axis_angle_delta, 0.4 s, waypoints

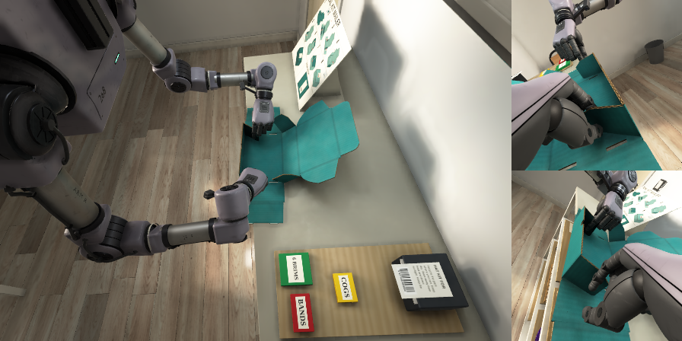R 343 -87 846, 4 14 -99, 40 91 15, 14, tips 15 24 124, 22 62 124, 5 44 74, -11 40 66, -27 37 59. L 371 155 825, -19 -18 -96, 5 98 -19, 0, tips 11 -44 122, 21 -51 125, 5 -46 62, -12 -43 56, -28 -40 51. Base. Camera 389 -488 1559, -3 55 -83, 100 -6 -8

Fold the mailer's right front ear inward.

right position: -0.1 0.4 -0.2; rotation: -0.86 0.44 -0.24 0.5; gripper: 2.5; thumb: 0.0 0.0 0.0; index: 0.2 2.3 0.2; middle: 0.0 0.0 -0.1; ring: 0.0 0.0 0.0; little: 0.0 0.0 0.0
left position: -0.1 0.2 0.0; gripper: 0.0; thumb: 0.6 -1.4 -0.5; index: -0.2 1.6 -0.8; middle: 0.0 0.1 0.1; ring: 0.0 0.0 0.0; little: 0.0 0.0 0.0
base: 0.0 0.0 0.0
